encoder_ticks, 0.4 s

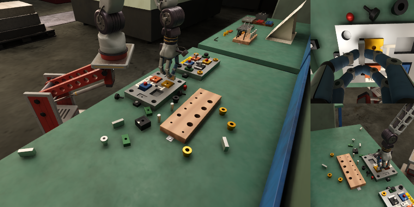R joints 40 21 127 0 33 86, 603 -272 78, -1 0 -100, -59 -81 0, 5, tips 19 -11 145, 18 10 145, -18 4 145, -18 -4 145. Torso joints 414. Base. Camera 553 -1070 503, -1 79 -61, 100 3 2
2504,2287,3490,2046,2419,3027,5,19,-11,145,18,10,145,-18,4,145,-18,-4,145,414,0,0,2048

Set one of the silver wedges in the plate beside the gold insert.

2505,2298,3495,2044,2397,3022,0,18,25,120,18,-39,102,-18,-42,100,-18,42,101,414,0,0,2048
